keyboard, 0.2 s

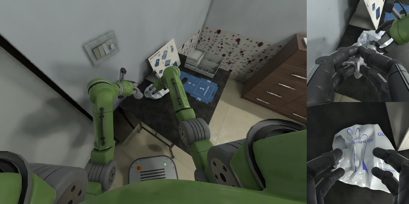R 13 596 518, -34 88 34, 71 -1 71, 47, tips 18 -31 146, 18 31 147, -18 31 146, -18 -31 146. L -117 442 406, 25 66 71, 95 0 -32, 0, tips 18 4 147, 18 -5 148, -18 -10 148, -18 8 148. Base. Head -7 56. Camera 1423, 0 83 56, 100 0 0

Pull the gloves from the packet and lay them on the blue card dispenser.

R> d3 r33 s4
